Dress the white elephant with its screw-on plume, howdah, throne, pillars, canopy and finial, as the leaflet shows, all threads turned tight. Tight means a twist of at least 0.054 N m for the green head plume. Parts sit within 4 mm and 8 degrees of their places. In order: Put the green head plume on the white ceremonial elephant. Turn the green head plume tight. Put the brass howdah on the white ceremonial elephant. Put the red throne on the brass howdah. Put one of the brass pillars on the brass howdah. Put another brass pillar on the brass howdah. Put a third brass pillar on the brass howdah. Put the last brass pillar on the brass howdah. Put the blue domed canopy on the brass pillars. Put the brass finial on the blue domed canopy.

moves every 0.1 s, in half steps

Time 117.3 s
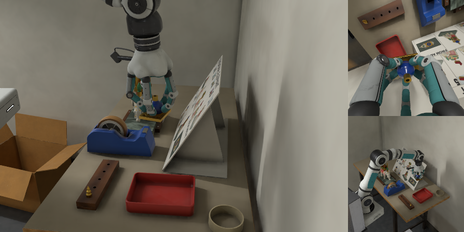C524 R488577438510599509599489513036t500474646i524492647m515521646r485521646l475492646e385484444

R411442531500506503500
R412442538
R414444545
R419446554500498500500
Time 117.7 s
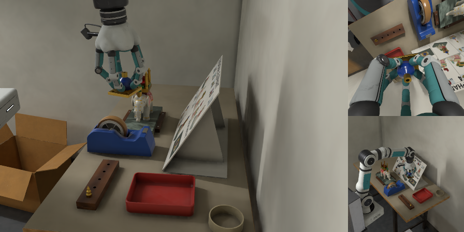C524 R468565447510599508599490510036t500474646i525492647m515521646r485521646l475492646e364477447

R427448563500496500500
R438450574501492501500
R451454585501488501500
R466460592501486501500
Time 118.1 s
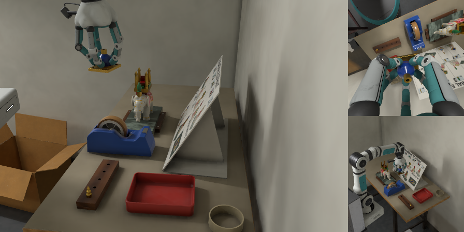C524 R455554463510599508598489515036t500474646i525492647m515521646r485521646l475492646e348476448

R481464597501484501500
R497470602501484501500
R506478606501484501500
R518486607501486501500
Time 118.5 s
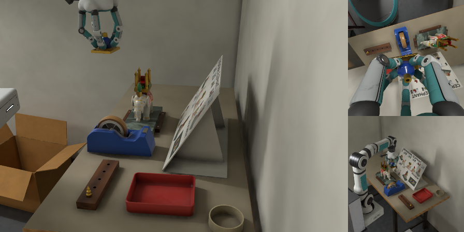C524 R453548486508599509596490527036t500474646i525492647m515521646r485521646l475492646e351476449

R525492606503488500500
R529498604503490500500
R533504603503492500500
R536512600501494499500
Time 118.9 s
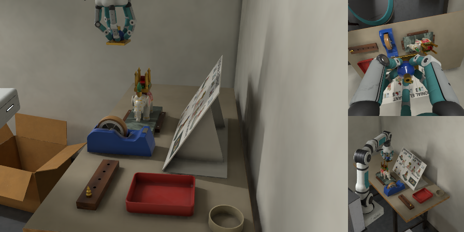C524 R459548509507599510594490534036t500474646i525492647m515521646r485521646l475492646e365478456

R538520599501494499500
R539532595
R540544589503498500500
R534558578
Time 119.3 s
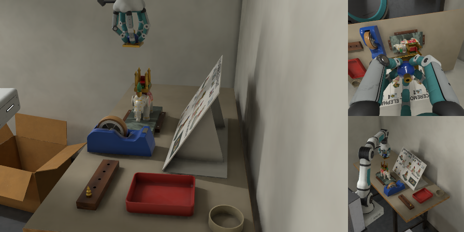C524 R468555531506599510593490537036t500474646i525492647m515521646r485521646l475492646e379484468

R528568565t500514493m492486492
R517570542
R511564520
R504550507
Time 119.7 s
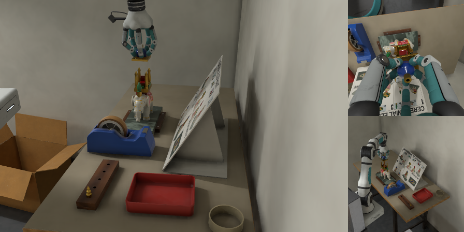C524 R472571541506599511593490537036t500474646i525492647m515521646r485521646l475492646e387489475

R500536503501502499500
R499522499
R499508499501500499500
hold
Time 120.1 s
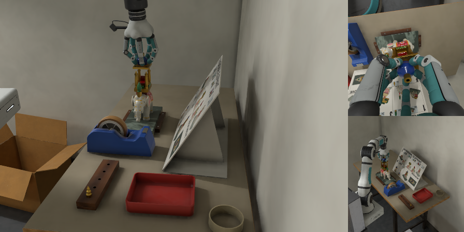C524 R473577542507599511593490536036t500474646i525492647m515521646r485521646l475492646e388490476

R497498497
hold
hold
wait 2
R499496496
